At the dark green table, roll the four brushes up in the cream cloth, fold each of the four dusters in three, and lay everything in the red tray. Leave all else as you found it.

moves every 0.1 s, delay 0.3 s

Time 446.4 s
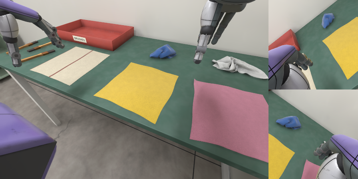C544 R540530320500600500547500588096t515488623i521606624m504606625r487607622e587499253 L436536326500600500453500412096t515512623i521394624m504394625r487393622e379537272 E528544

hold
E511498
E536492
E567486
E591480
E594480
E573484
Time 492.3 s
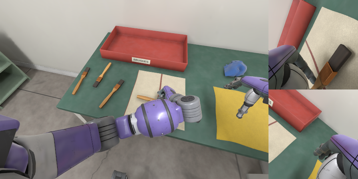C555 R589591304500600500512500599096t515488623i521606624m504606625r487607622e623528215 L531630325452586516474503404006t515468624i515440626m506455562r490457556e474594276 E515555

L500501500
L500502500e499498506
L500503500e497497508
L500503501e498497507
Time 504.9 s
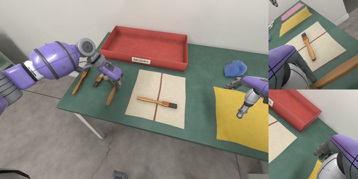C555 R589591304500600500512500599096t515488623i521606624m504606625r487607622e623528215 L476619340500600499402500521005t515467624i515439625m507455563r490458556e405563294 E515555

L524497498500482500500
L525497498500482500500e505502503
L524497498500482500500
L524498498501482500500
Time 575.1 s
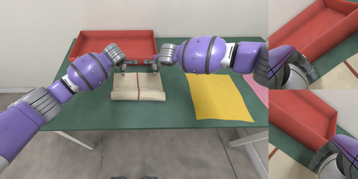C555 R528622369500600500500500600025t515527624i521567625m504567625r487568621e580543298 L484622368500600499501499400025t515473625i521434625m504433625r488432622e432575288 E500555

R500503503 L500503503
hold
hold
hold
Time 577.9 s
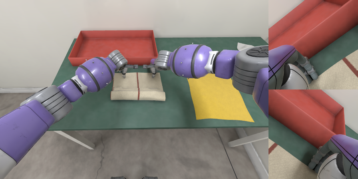C555 R528633374500600500499500600025t515527624i521566625m504566625r487567621e573549300 L484633374499600500501500400025t515473624i521434625m504434625r488433622e438575290 E500555

Rt500504500i500495500m500496500r500495500 L499503500t500496500i500503500m500504500r500506500
Rt500505500i500495500m500496500r500495500 Lt500495500i500503500m500504500r500506500
Rt500505500i500495500m500496500r500495500 Lt500495500i500503501m500504501r500506500
Rt500505500i500495500m500496500r500495500 Lt500494499i500503500m500504500r500506500
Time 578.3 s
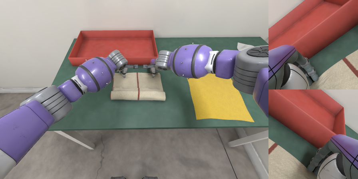C555 R528633374500600500499500600016t515530624i521560625m504561625r487561622e573549300 L484633374500600500501500400017t515470625i521437625m504439625r488440622e438575290 E500555

Rt500506500i500494500m500496500r500495500 Lt500493499i500505500m500505500r500506500
Rt500506499i500494499m500496500r500495500 Lt500495500i500505500m500505500r500506500
Rt500507499i500494498m500495500r500495500 Lt500496500i500504500m500505500
Rt500506500i500495499m500495500r500495500 Lt500495500i500505500m500505500
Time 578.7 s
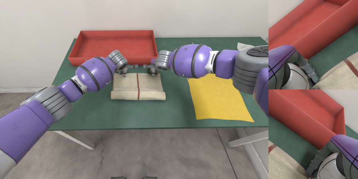C555 R528633374500600500499500600007t515533625i521554626m504556625r487554622e573549300 L484633374500600500501500400007t515465624i521441625m504444625r488448622e438575290 E500555

Rt500504500m500495500 L499504500t500494500i500505500m500505500
R501503500t500501499m500495500 Lt500493500i500505500m500505500
Rt502518494i499492497m500496498 Lt500497499i500506498m500502499
Rt504532486i498484493m501493496 Lt502481493i499511496m501506497
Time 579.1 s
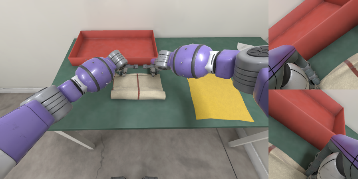C555 R528633374500600501499499600000t515537625i521550625m504551625r487548622e573549300 L484633374500600500501500400000t515461625i521447626m504449626r488452622e438575290 E500555

Rt506542477i497478488m501491493 L499504499t504466485i498518492m501511495
Rt506540478m501490494 Lt506455476i497524488m502513493
R501503501i497477488
hold
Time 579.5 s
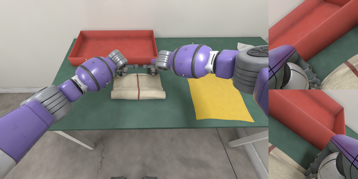C555 R528633374500600501499499600000t515540625i521550625m505548625r487547622e573549300 L484633374500600500501500400000t515462626i521449626m503453625r488453622e438575290 E500555

Li497526487
R501504500
hold
L499504500
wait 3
R501503500
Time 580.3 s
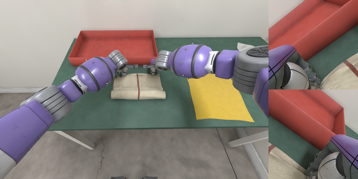C555 R528633374500600501499499600000t515543624i522550626m504549625r487547622e573549300 L484633374500600500501500400000t515460626i522448626m503456624r488453622e438575290 E500555

hold
hold
R501504500
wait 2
R501500498 L499500498500500500500
R501496496500500500500 L498496496501500500500
R500490494502500500500 L498490494502499500500
R500485492i496475487m501489494 L499486492503499500500
R500484490502500501500 L499485490503500500500
R500485489503500501500 L500486489503500500500
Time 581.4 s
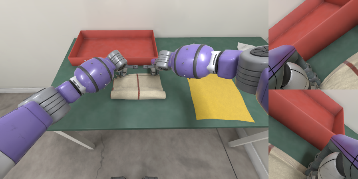C555 R528632373500600501499499600000t515544624i522551626m504548625r487547622e574549299 L484631372500600501501501400000t515460626i522447626m503456624r488453622e437575289 E500555

R500487488503500500500t506531481 L500487488503500500500
R499487487503500500500t506531481 L500487487503500500500
R499489488503500500500 L499489488503500500500
R500491489t501495502i499499499m500506502r500504500e508494497 L500491489
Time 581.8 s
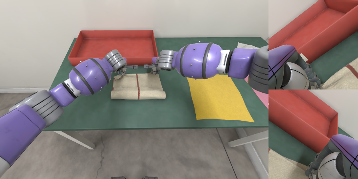C555 R528624368500600506499494600000t514549622i522550626m504544623r487547622e582546297 L484624368500600506501506400000t515460626i522447626m503456624r488453622e431577286 E500555

R500494491501500500500t501494502e506494498 L500493491501500500500
R500496494501500500500t502503499i498494497m501503501 L500495494501500500500
R500499497t503519491i498483493m501498499
R500499499t503518491i498484493m500498499
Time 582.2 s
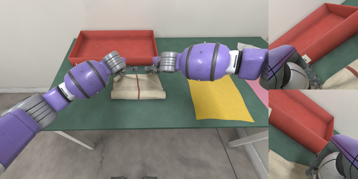C555 R528621364500600509499491600000t514547623i522553626m504546623r487549622e585545296 L484621364500600510502510400000t515460626i522447626m503456624r488453622e428578284 E500555

Rt501508496i497490496m499501500
Rt499498500i496498499m499503501
Rt500496501i499498500m499503502
Rt500496500
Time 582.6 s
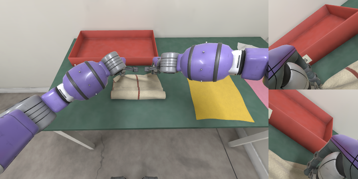C555 R528620363500600510499490600000t514550622i523551626m504547623r487551622e586543295 L483620363500599510502510401000t515460626i522447626m503456624r488453622e427578283 E500555

R500501503t499491501i500502500m499509503r500505500 L500502503
R500502506499500500500t499480502i501512501m498516503r500515501 L501504507499501500500
R500504510498501500500t499474502i500521501m498525504r500519501 L501506511498501500500
R500505512497501500500t500480501i501520500m500514500r501512499 L501508513497501500500
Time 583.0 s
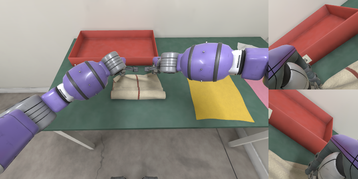C555 R528620364500600510499490600000t514546621i523552626m503548624r487552622e586543295 L484620363500599510502510401000t515460626i522447626m503456624r488453622e427578284 E500555

R500506512497500500500i499511498m501510499r500508499 L501510513497500500500
R500506512497500500500t501497500 L501511513497500500500
R500508511497500500500r500503500 L501512511497501500500
R500509511497500500500i499500499m501501499 L500513510497501500500
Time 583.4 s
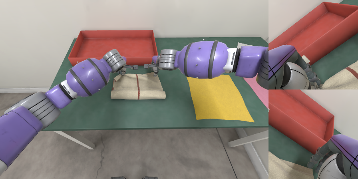C555 R528621367500600506500494600034t513522624i523571627m502569626r488569622e583544297 L484623367500600507500507400000t515460626i522447626m503456624r488453622e429577285 E500555

R500509509498500500500 L500513508498500500500
R500508507498500500500t501501501i499499499m501499500 L501512506498500500500
R501507504 L501509504498500500500
R501506503499500500500 L500506503
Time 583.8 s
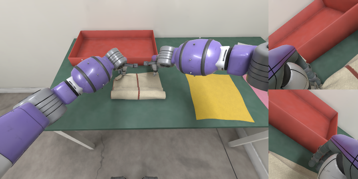C555 R528625372500600502499498600038t514520624i522573626m503573625r488573622e578545299 L484629372500600502500502400000t515460626i522447626m503456624r488453622e435576288 E500555

hold
L500501500
L500501500
hold
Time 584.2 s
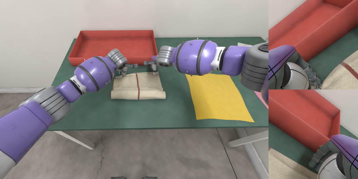C555 R528627373500600500499500600036t515521625i521572625m504572625r488573622e576547299 L484631373500600500500500400000t515460626i522447626m503456624r488453622e438575289 E500555

hold
hold
R499503499
R499506499
R499509499
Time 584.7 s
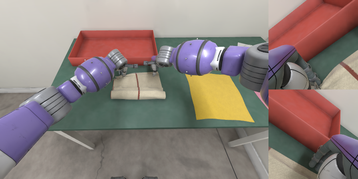C555 R528627373500600500499500600036t515521625i521572625m504572625r488573622e576547299 L484632373500600500500500400000t515460626i522447626m503456624r488453622e438576289 E500555

R499510499e495502501
R499509499e495502501
R499505499
hold
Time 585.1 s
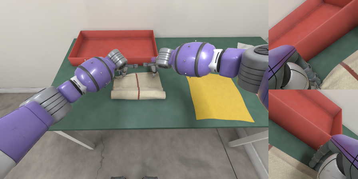C555 R528631373500600500499500600036t515521625i521572625m504572625r488573622e575548299 L484632373500600500500500400000t515460626i522447626m503456624r488453622e438576289 E500555

hold
R500501500
hold
hold
R500501500
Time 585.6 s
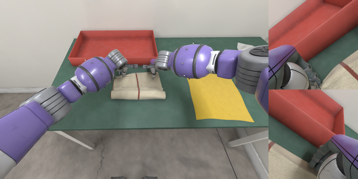C555 R527632373500600500499500600036t515521625i521572625m504572625r488573622e574549300 L484632373500600500500500400000t515460626i522447626m503456624r488453622e438576289 E500555

R500502500
R500503500
R500504500
R500504500m500501500
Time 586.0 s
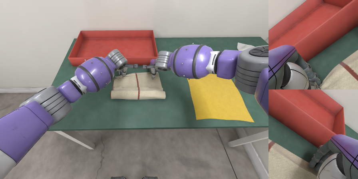C555 R527633373500600500499500600036t515521625i521572625m504572625r488573622e574549300 L484632373500600500500500400000t515460626i522447626m503456624r488453622e438576289 E500555

hold
hold
Rt500504500i500498500m500498500r500497500
Rt500506500i500496500m500496500r500495500
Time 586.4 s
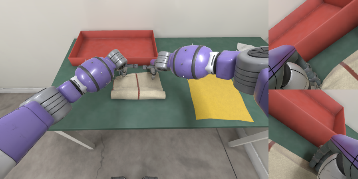C555 R527633373500600500499500600036t515521625i521572625m504572625r488573622e573550300 L484632373500600500500500400000t515460626i522447626m503456624r488453622e438576289 E500555

Ri500496500m500496500r500495500
R501503500500501499500t501506499i500496500m500496500r500495500
Rt501506499i500496500m500496500r500495500
R501503500500500500500t501505500i500496500m500496500r500495500
Ri500496500m500496500r500495500
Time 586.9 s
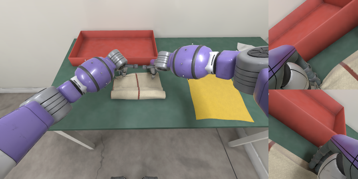C555 R527633373500600500499500600030t514524625i521568625m504568625r488568622e573550300 L484632373500600500500500400000t515460626i522447626m503456624r488453622e438576289 E500555

Rt500504500i500496500m500496500r500495500
R501504499t500505500i500496500m500496500r500495500
Rt500505500i500496500m500496500r500495500
R501504500t500505500i500496500m500496500r500495500
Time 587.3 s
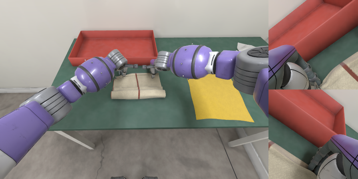C555 R527633373500600500500500600019t515529624i521563625m504563625r488561622e573550300 L484632373500600500500500400000t515460626i522447626m503456624r488453622e438576289 E500555

Rt500506499i500496500m500496500r500495500
R501503500t500506499i500495500m500496500r500495500
Rt500506500i500495500m500496500r500495500
R501503500i500495500m500496500r500495500
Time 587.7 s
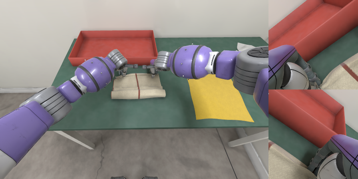C555 R527633373500600500500500600011t515532625i521558625m504558625r488555622e573550300 L484632373500600500500500400000t515460626i522447626m503456624r488453622e438576289 E500555

Rt500505500i500495500m500496500r500496500
R501504500t500506499i500495499m500496500
Rt500508499i500495498m500495500
Rt500504499i500498499m500499500
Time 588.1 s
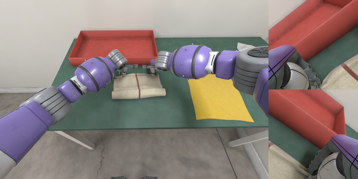C555 R527633373500600500500500600000t515537625i521552626m504553625r487549622e573550300 L484632373500600500500500400000t515460626i522447626m503456624r488453622e438576289 E500555

R501504499t502519493i499490496m501496497
Rt504533485i497481492m501492495
Rt506541477i497475488m501489494
hold
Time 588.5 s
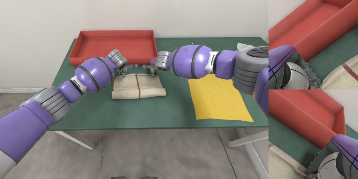C555 R527633373500600500500500600000t515538626i522551626m504550626r488547622e573550300 L484632373500600500500500400000t515460626i522447626m503456624r488453622e438576289 E500555

Rt505541477i496476487
hold
hold
Rm499489494
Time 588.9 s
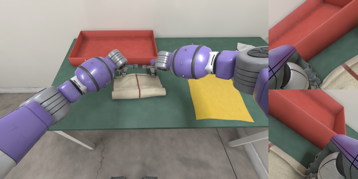C555 R527633373500600500500500600000t515540625i521550626m506549625r488547622e573550300 L484632373500600500500500400000t515460626i522447626m503456624r488453622e438576289 E500555

hold
hold
hold
R501504500
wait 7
R501499498 L500497499
R502495497501500499500 L500494498501500500500
R501489496503501499500 L499491496502500499500e489499499
R500485493503501500500 L499489493502500500500
